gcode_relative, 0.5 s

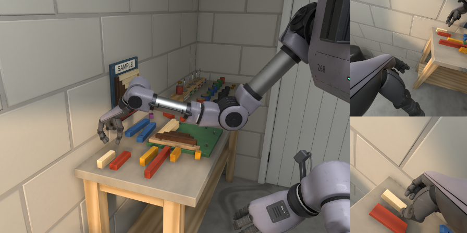R 647 -349 927, 0 1 -100, 95 -31 0, 30, tips 15 24 125, 22 69 125, 5 69 126, -11 40 66, -27 38 59. L 237 68 930, -19 -63 -75, -96 -6 28, 96, tips 15 12 123, 26 -105 124, 5 -106 125, -16 -106 122, -40 -102 103. Base. Camera 483 610 1387, -6 -93 -36, -100 6 2

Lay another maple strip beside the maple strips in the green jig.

T1 G91 G1 X13.0 Y7.8 Z-30.5 A0.1 B0.0 C-4.1 S30.2
